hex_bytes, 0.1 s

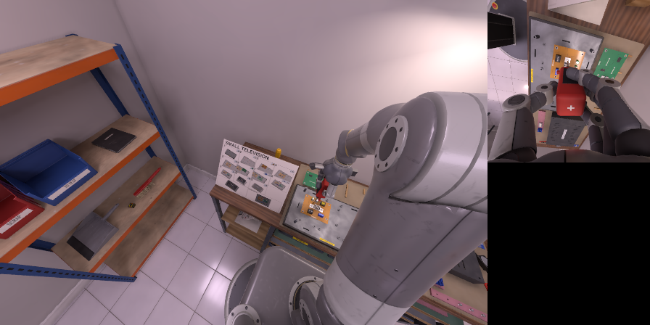R 368 643 362, 7 100 0, 28 -2 96, 35, tips 0 -29 175, 30 4 177, 0 30 178, -30 4 177. Base. Head 28 52. Camera 1742, 0 79 62, 100 0 0

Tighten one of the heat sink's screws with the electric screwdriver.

80B7FE81F800800800DD78008008008008008008007F37F4800800800800800800800800
